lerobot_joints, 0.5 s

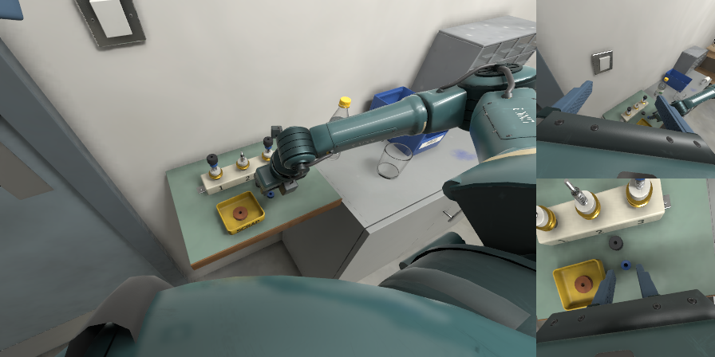R joints 80 58 -105 123 -129 67 76, 426 -218 50, 37 0 -93, 0 -100 -1, 36. L joints 80 48 -36 128 -104 71 26, 435 90 476, 67 -67 -33, -73 -68 -10, 110. Torso joints 441. Base. Head -27 49. Camera 98 -36 516, 58 -30 -75, -46 -89 0
{"right_j1.pos": 80.5, "right_j2.pos": 57.6, "right_j3.pos": -104.6, "right_j4.pos": 123.5, "right_j5.pos": -128.8, "right_j6.pos": 67.5, "right_j7.pos": 76.3, "right_grip.pos": 33, "left_j1.pos": 80.0, "left_j2.pos": 47.9, "left_j3.pos": -35.6, "left_j4.pos": 127.8, "left_j5.pos": -104.1, "left_j6.pos": 71.1, "left_j7.pos": 26.4, "left_grip.pos": 100, "t1.pos": 440.9, "forward.pos": 0.0, "left.pos": 0.0, "turn_left.pos": 0.0, "pan.pos": -27.2, "tilt.pos": 48.9}

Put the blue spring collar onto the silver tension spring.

{"right_j1.pos": 80.3, "right_j2.pos": 57.5, "right_j3.pos": -105.1, "right_j4.pos": 123.3, "right_j5.pos": -129.3, "right_j6.pos": 67.1, "right_j7.pos": 76.6, "right_grip.pos": 33, "left_j1.pos": 80.0, "left_j2.pos": 47.9, "left_j3.pos": -35.6, "left_j4.pos": 127.8, "left_j5.pos": -104.1, "left_j6.pos": 71.1, "left_j7.pos": 26.5, "left_grip.pos": 100, "t1.pos": 441.0, "forward.pos": 0.1, "left.pos": 0.0, "turn_left.pos": 0.0, "pan.pos": -27.2, "tilt.pos": 48.9}
